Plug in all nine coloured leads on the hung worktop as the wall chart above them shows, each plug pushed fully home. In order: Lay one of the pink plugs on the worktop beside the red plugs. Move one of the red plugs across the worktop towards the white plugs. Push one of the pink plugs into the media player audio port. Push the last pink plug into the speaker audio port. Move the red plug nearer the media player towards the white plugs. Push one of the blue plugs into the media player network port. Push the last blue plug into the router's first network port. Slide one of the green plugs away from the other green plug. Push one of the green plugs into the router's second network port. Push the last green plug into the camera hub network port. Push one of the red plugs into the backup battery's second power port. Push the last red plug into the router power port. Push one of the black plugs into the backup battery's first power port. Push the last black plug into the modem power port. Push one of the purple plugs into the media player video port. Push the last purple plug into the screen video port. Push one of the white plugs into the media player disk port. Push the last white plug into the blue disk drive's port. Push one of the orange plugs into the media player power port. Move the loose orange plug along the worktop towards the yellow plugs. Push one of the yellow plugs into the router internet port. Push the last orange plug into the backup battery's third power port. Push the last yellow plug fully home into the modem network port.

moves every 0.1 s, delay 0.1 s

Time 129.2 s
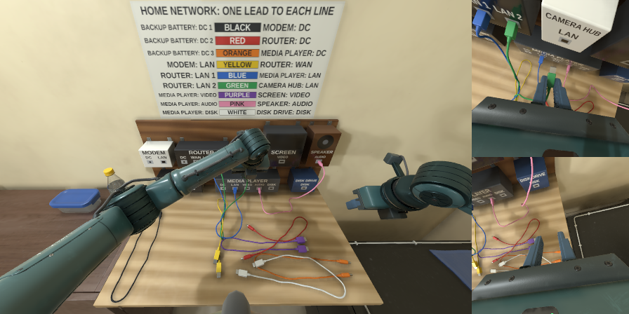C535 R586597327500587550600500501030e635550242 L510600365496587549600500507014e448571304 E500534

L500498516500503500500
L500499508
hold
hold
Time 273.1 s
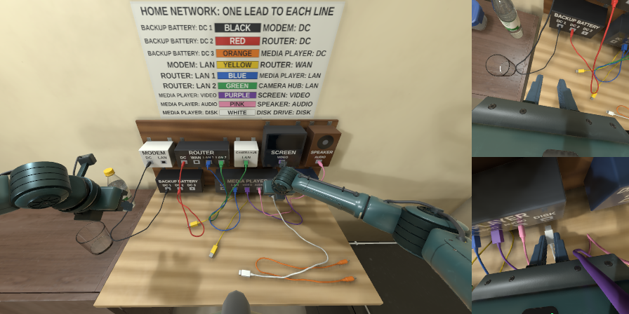C535 R540637374499587550600500501015e593576294 L421597325499587549600500501030e368541245 E500534

R500500505499500500500
R500500505499500500500
R500499506
R501499506
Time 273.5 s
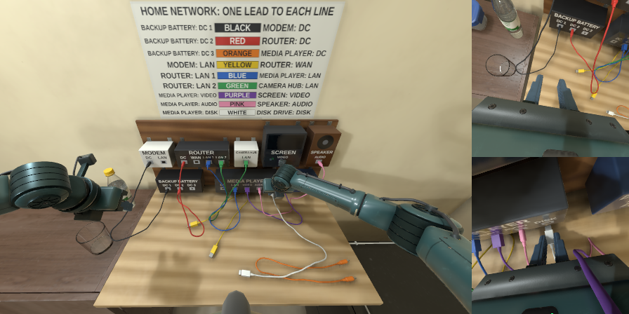C535 R540637376499588548600500501015e591576295 L421597325499587549600500501030e368541245 E500534

R500500506
R500500506
R500500506
R500500508
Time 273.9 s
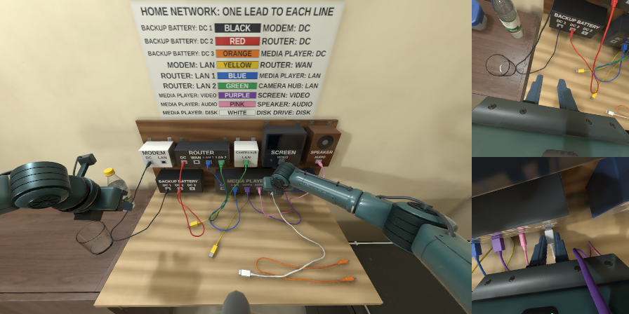C535 R540637378500588548600500501015e589575296 L421597325499587549600500501030e368541246 E500534

R500500510
R500500510
R500500511
R500500510
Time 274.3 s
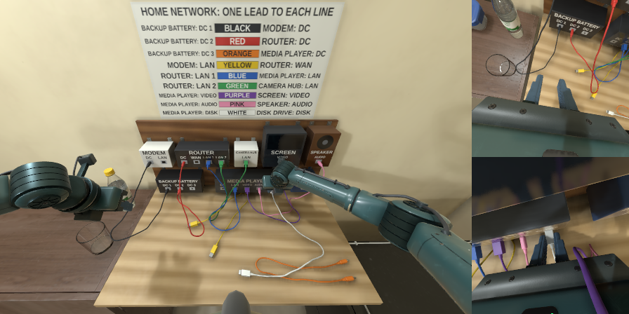C535 R540637380500588547600500501015e587575297 L421597325499587549600500501030e368541246 E500534

R500500512
R500500513
R500501502501500500500
hold
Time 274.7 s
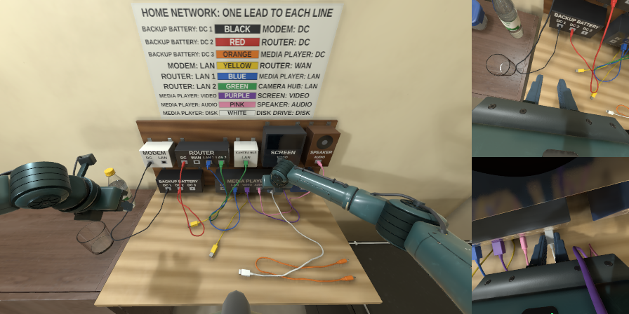C535 R540637381500589546600499501015e586575298 L421596325499587550600500501030e368541246 E500534

hold
hold
hold
hold
R500501501500500500500
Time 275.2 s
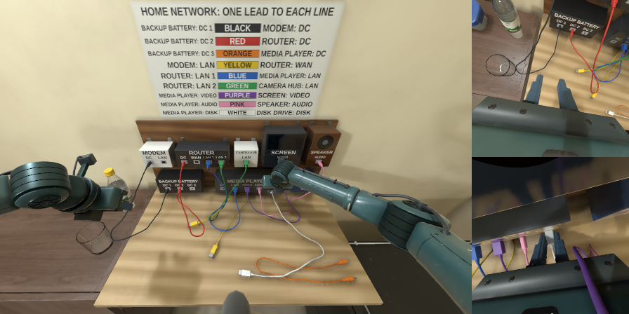C535 R540637380500589546600499501015e587575297 L421597325499587549600500501030e368541246 E500534

hold
hold
hold
R500500500
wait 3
R500500500500500500512
hold
